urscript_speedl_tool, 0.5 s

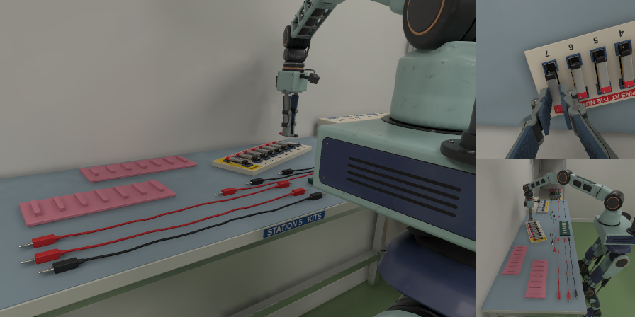R 170 219 1145, -1 100 0, -57 0 -82, 15. Base. Camera 284, 1 27 96, 100 -4 0

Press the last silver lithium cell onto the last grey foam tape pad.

speedl(in_tool([0.001, 0.001, 0.033, 0.00, 0.00, 0.00]), a=5)
rq_move(233)
set_base([0.000, 0.000, 0.000])
